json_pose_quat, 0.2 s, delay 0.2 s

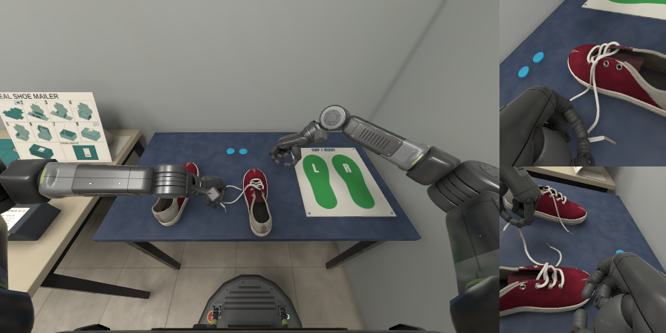R 491 -114 155, -27 14 -95, 47 88 0, 6, tips 18 32 106, 18 62 108, 6 44 74, -10 41 66, -21 39 59. L 382 104 89, -16 -11 -98, -90 41 11, 0, tips 18 -38 107, 20 -51 108, 6 -44 67, -10 -41 60, -22 -41 54. Base. Head 0 46. Camera 100 0 602, 66 0 -76, 0 -100 0
{"right": {"position": [0.491, -0.114, 0.155], "rotation": [0.151, -0.241, -0.958, -0.036], "gripper": 0.006, "thumb": [0.018, 0.032, 0.106], "index": [0.018, 0.062, 0.108], "middle": [0.006, 0.044, 0.074], "ring": [-0.010, 0.041, 0.066], "little": [-0.021, 0.039, 0.059]}, "left": {"position": [0.382, 0.104, 0.089], "rotation": [0.099, 0.542, -0.835, 0.001], "gripper": 0.000, "thumb": [0.018, -0.038, 0.107], "index": [0.020, -0.051, 0.108], "middle": [0.006, -0.044, 0.067], "ring": [-0.010, -0.041, 0.060], "little": [-0.022, -0.041, 0.054]}, "base": [0.000, 0.000, 0.000], "head": [-0.001, 0.800]}

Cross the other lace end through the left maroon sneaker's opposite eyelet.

{"right": {"thumb": [0.018, 0.032, 0.107], "middle": [0.007, 0.044, 0.073], "ring": [-0.010, 0.040, 0.066]}, "left": {"position": [0.388, 0.096, 0.103], "rotation": [0.061, 0.666, -0.743, 0.004], "thumb": [0.018, -0.041, 0.106], "index": [0.020, -0.048, 0.106], "little": [-0.021, -0.041, 0.054]}}
